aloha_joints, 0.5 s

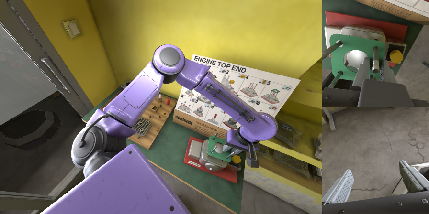R joints 16 26 53 51 -59 -52 36, -101 -287 486, -82 0 -57, 0 100 0, 94. L joints 113 13 63 97 -46 -80 122, 452 -6 968, 0 0 -100, 43 -90 0, 25. Torso joints 778. Base. Head 48 50. Camera 102 57 1490, 43 47 -77, 74 -68 0
[1.976, 0.233, 1.098, 1.699, -0.803, -1.394, 2.136, 0.27, 0.281, 0.461, 0.923, 0.885, -1.025, -0.907, 0.633, 1.00, 0.778, 0.000, 0.000, 0.000, 0.829, 0.872]

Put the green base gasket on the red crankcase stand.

[1.969, 0.235, 1.093, 1.696, -0.807, -1.383, 2.133, 0.43, 0.281, 0.461, 0.923, 0.885, -1.025, -0.907, 0.633, 1.00, 0.778, 0.000, 0.000, 0.000, 0.829, 0.872]
